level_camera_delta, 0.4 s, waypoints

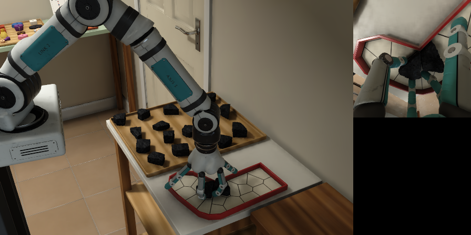R 64 821 926, 0 100 0, 30 0 -95, 45, tips 0 -31 147, 108 -36 134, 18 24 147, -18 24 147, -109 -36 133. Base. Camera 849, -2 52 85, 100 3 0

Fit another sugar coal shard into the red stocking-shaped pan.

R496473507500497500509t500494500i500500500m504505500r496505500l500500500 B500500500
